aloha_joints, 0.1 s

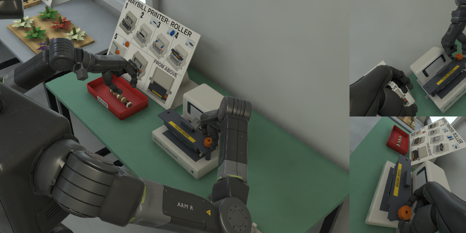R joints 42 36 -36 89 68 -73 -28, 514 -186 124, -1 -1 -100, 55 84 -2, 17, tips 15 24 124, 15 70 126, 7 44 74, -10 41 65, -21 39 59. L joints 35 35 -34 125 37 -71 27, 462 87 242, 25 -24 -94, -83 44 -34, 30, tips 14 -24 124, 24 -69 125, 6 -69 125, -10 -40 66, -22 -39 60. Torso joints 364. Base. Camera -304 -647 1052, 61 44 -66, 58 -81 -1
[0.607, 0.605, -0.586, 2.181, 0.639, -1.245, 0.477, 0.31, 0.014, -0.024, 0.124, 0.024, -0.069, 0.125, 0.006, -0.069, 0.125, -0.010, -0.040, 0.066, -0.022, -0.039, 0.060, 0.733, 0.632, -0.632, 1.552, 1.180, -1.277, -0.492, 0.18, 0.015, 0.024, 0.124, 0.015, 0.070, 0.126, 0.007, 0.044, 0.074, -0.010, 0.041, 0.065, -0.021, 0.039, 0.059, 0.364, 0.000, 0.000, 0.000]

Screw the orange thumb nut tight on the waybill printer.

[0.607, 0.605, -0.586, 2.182, 0.640, -1.245, 0.477, 0.31, 0.015, -0.024, 0.124, 0.024, -0.069, 0.125, 0.006, -0.069, 0.125, -0.010, -0.040, 0.066, -0.021, -0.039, 0.060, 0.843, 0.577, -0.672, 1.334, 1.411, -1.426, -0.989, 0.13, 0.014, 0.027, 0.124, 0.015, 0.066, 0.125, 0.007, 0.044, 0.074, -0.010, 0.041, 0.067, -0.021, 0.039, 0.060, 0.364, 0.000, 0.000, 0.000]
